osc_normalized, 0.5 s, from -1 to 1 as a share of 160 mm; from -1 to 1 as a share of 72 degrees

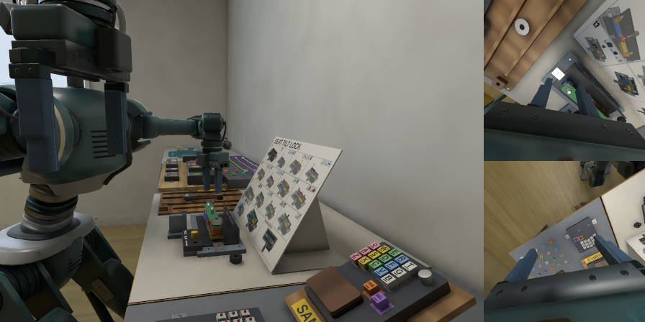R 334 -447 298, 0 0 -100, 0 100 0, 110. L 340 192 104, 0 0 -100, 77 -64 0, 46. Base. Camera 518 -736 332, -9 99 -15, 100 9 1

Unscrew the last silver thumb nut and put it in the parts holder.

[0.000, 0.000, 0.000, 0.000, 0.000, 0.000, -1.00, 0.184, -0.731, 0.071, -0.004, -0.005, -0.619, 0.16, 0.000, 0.000, 0.000]
